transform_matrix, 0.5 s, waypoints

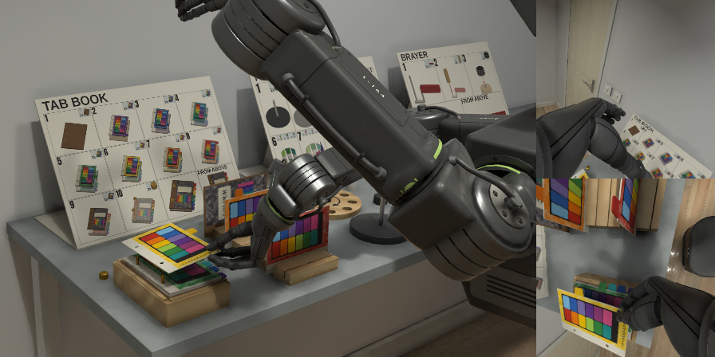R 547 119 103, 74 61 -28, -8 -33 -94, 0, tips 14 38 104, 18 46 105, 2 44 105, -10 39 102, -23 41 92. L 628 49 490, 66 -54 -53, -63 -77 0, 81, tips 13 10 103, 18 -89 104, 3 -90 105, -11 -90 102, -24 -88 86. Base. Camera -226 922 643, 60 -72 -35, -76 -65 4
right matrix: 0.663 -0.081 0.744 0.547 -0.723 -0.329 0.608 0.119 0.196 -0.941 -0.277 0.103; gripper: 0.000; thumb: 0.014 0.038 0.104; index: 0.018 0.046 0.105; middle: 0.002 0.044 0.105; ring: -0.010 0.039 0.102; little: -0.023 0.041 0.092
left matrix: 0.410 -0.634 0.655 0.628 -0.335 -0.773 -0.539 0.049 0.848 0.001 -0.530 0.490; gripper: 0.081; thumb: 0.013 0.010 0.103; index: 0.018 -0.089 0.104; middle: 0.003 -0.090 0.105; ring: -0.011 -0.090 0.102; little: -0.024 -0.088 0.086
base: 0.000 0.000 0.000

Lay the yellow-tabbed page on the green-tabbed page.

right matrix: 0.664 -0.089 0.742 0.547 -0.724 -0.323 0.609 0.118 0.186 -0.942 -0.280 0.100; thumb: 0.015 0.068 0.085; index: 0.016 0.024 0.093; middle: 0.004 0.032 0.098
left matrix: 0.409 -0.634 0.656 0.628 -0.335 -0.773 -0.538 0.049 0.848 0.000 -0.529 0.490
